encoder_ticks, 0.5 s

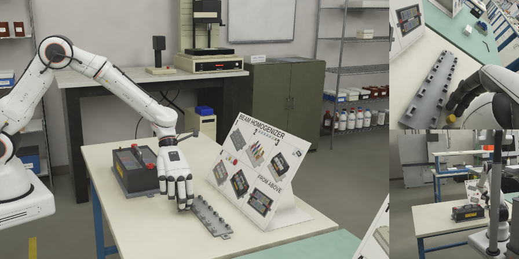R joints 25 30 102 -65 64 98, 527 -363 21, 1 0 -100, -34 -94 0, 27, tips 21 43 176, 33 91 178, 8 91 178, -14 57 94, -30 56 85. Torso joints 529. Camera -135 -1315 625, 58 76 -29, 80 -60 0
2333,2387,3210,1312,2778,3165,27,21,43,176,33,91,178,8,91,178,-14,57,94,-30,56,85,529

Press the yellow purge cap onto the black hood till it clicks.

2333,2389,3211,1310,2778,3168,18,21,48,177,33,86,178,9,84,178,-15,57,94,-30,56,85,529
